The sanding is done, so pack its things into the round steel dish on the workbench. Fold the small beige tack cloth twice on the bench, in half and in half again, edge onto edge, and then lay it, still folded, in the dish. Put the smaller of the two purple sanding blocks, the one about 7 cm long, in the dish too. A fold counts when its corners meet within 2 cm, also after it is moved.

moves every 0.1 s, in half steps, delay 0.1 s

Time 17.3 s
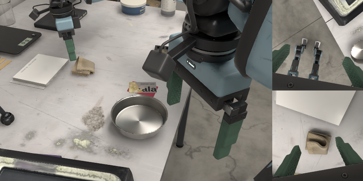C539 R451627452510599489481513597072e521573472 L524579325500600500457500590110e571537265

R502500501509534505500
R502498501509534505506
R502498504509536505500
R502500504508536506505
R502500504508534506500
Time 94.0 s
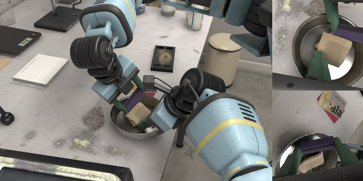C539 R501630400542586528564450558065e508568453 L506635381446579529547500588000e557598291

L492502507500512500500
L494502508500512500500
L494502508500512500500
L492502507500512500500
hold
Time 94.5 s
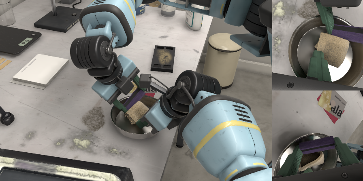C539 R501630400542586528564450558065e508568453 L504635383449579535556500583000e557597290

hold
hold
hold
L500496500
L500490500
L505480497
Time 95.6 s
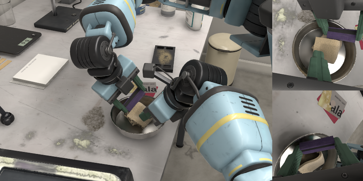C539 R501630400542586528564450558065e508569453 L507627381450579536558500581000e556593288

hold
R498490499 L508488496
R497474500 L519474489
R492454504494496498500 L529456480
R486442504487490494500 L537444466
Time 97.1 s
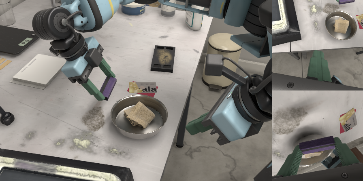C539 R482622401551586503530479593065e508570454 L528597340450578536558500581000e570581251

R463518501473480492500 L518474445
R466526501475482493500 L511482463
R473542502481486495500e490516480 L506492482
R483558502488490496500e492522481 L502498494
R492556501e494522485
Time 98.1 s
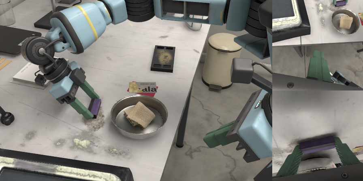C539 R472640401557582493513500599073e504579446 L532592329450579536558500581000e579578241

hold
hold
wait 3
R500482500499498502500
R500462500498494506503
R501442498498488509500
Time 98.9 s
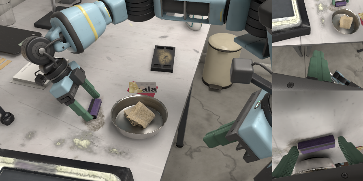C539 R472638401557582493513500599082e504578446 L532592329450579536558500581000e579578241

R507432498497484510504
R519446492493478515500
R530470488494474518500
R538488484494472521500
R541500484494470521500
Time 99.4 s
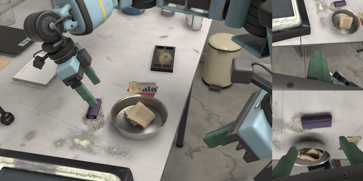C539 R475625400548588497497504600087e507572453 L532592329450579536558500581000e579578241

R542504482492470519500
R540504481492472519500
R539504483492472519500
R539504483494472518500e510494516
R540502481495472519500e509490512
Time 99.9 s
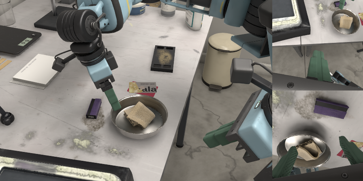C539 R487625395527596503466507594087e511571460 L532592329450579536558500581000e579578241

R540502481494470521500
R540504481492470519500
R540506481492472519500
R538518481494474518500
R530532485494478513500
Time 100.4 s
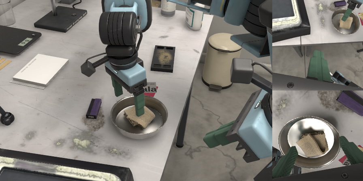C539 R499626390507600502441503581087e514570463 L532592330450579536558500581000e579578241

R517546491497488508500
R507548498499496502500
R503540500
R500526500
hold
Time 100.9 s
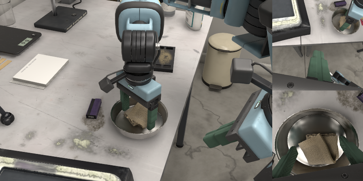C539 R503636388500600500432500574087e514574463 L532592329450579536558500581000e579578241

R500504500
hold
hold
R500502500500500500489
hold
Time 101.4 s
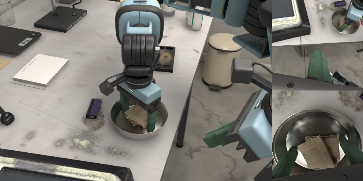C539 R503638388500600500433500574086e514575463 L532592329450579536558500581000e579578241

hold
R497502500500500500491
hold
R500502500500500500497
R500502500500500500490
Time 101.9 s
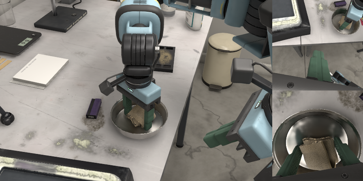C539 R503638388500600500432500574066e514575463 L532592329450579536558500581000e579578241

hold
hold
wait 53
R500502500500500500505
hold
hold
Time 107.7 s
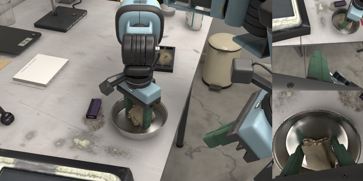C539 R503638388500600500432500574057e514575463 L532592329450579536558500581000e579578241

R500500500
R500500500500500500506
hold
R500500500500500500507
hold
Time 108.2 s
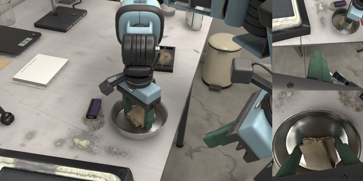C539 R503638388500600500432500574067e514575463 L532592329450579536558500581000e579578241

R500500500500500500510
hold
hold
hold
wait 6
R500482500
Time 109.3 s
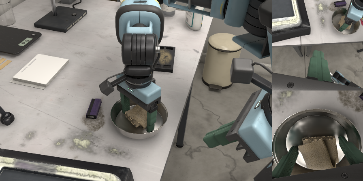C539 R503638388500600500433500574084e514575463 L532592329450579536558500581000e579578241

R497460500
R493442502501504498500e502474501
R486436504502512497503e500470497
R473454512503520492500
R461482517504528488500
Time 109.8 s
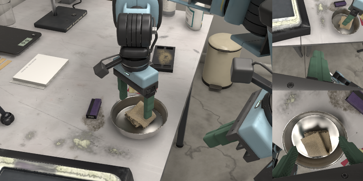C539 R501626388502600501437501578087e514570464 L532592329450579536558500581000e579578241

R455494518506532487500
R455498518506534487500
R455500518504534488500
R456500517504532488500
R455500518504532488500
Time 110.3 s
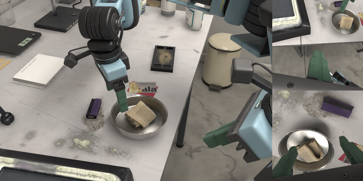C539 R488624393515599502464504593087e513570462 L532592329450579536558500581000e579578241

R455502518504534488500
R456502517504534488500
R456502517504532488500
R455510518504532488500
R457518519504530488500
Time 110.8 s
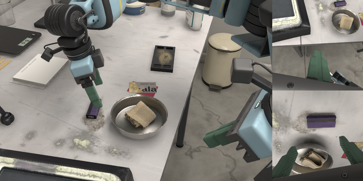C539 R476624398528596499495503600087e511571458 L532592329450579536558500581000e579578241

R465524518503526490500
R474522513502520494500
R487514507502510497500
hold
R498500499
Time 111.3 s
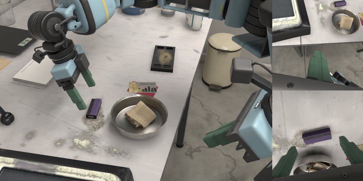C539 R469629402534594496513500599087e508573455 L532592330450579536558500581000e579578241

hold
R500502500
R504510498e500496500
R508522499
R511534499500498500500
R514544498
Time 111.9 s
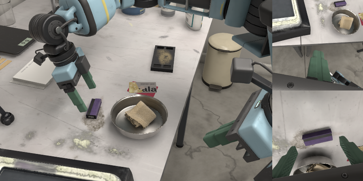C539 R470632401534594496513500599087e508573455 L532592329450579536558500581000e579578241

R514538498500498500500
R510526500
R504514501
hold
hold
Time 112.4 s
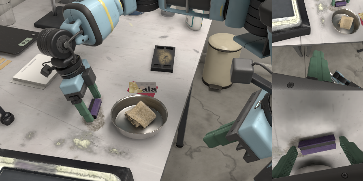C539 R473640401534594496512500599087e509576456 L532592329450579536558500581000e579578241

R500498500500500500472
hold
hold
hold
hold
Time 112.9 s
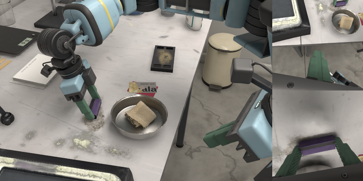C539 R473640401534594496512500599066e509576456 L532592329450579536558500581000e579578241

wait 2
R500500500500500500493
R500496500
R501482498500498500500
R505464497500496500500
R512444494500490500500
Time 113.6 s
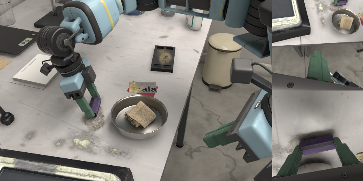C539 R473637401534594497511500599064e509575456 L532592330450579536558500581000e579578241

R520432490500482500500
R531446484500474500500
R541470477500468497500
R547488476500464497500e495490491
R547496476500464500500e496490492
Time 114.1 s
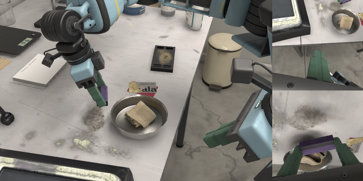C539 R481625397534594504488500599064e509571456 L532592329450579536558500581000e579578241

R548498474500464500500
R547498473500464500500
R547502473501464498500
R545500475498466499500
R545500475498466499500
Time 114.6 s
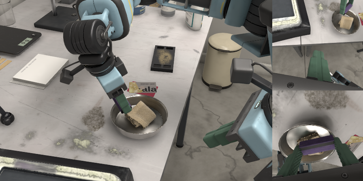C539 R494624390530594516455500589064e507570452 L532592329450579536558500581000e579578241

R544502476500466500500
R533514480500474500500
R520522488500484497500
R509518495
hold
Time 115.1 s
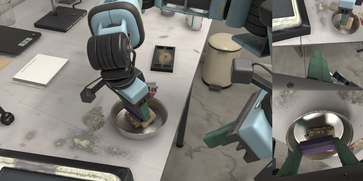C539 R503628385527594522435500576064e505571448 L532592329450579536558500581000e579578241

hold
hold
R499506502
R500512503
R501512506
R501508506
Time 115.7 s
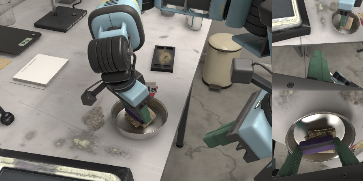C539 R503629385527594522435500576064e505572447 L532592329450579536558500581000e579578241

R498506506
R498506506
R498504506
R499504507
R499504507
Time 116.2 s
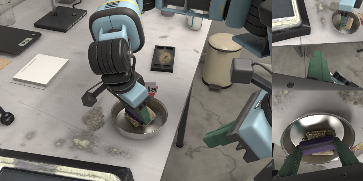C539 R503631386527594522435500576064e505573449 L532592329450579536558500581000e579578241

R499504507
R500504503e500494500
R500502500
hold
hold
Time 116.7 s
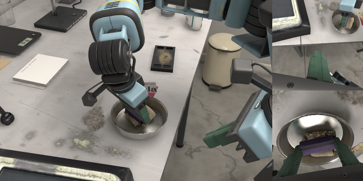C539 R503632388527594522435500576064e506572450 L532592329450579536558500581000e579578241

R502500504
R502502507
R502502507
R502502507
R503502510
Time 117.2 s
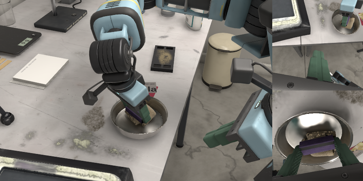C539 R503632389527594522435500576064e506572451 L532592329450579536558500581000e579578241

R504502508
R502502504
hold
hold
R500500490
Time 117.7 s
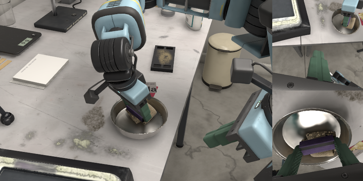C539 R503632390527594522435500576064e507572452 L532592329450579536558500581000e579578241

R500500480
R500500474
R501498476
R501484486499500502500
R498470496499502502500
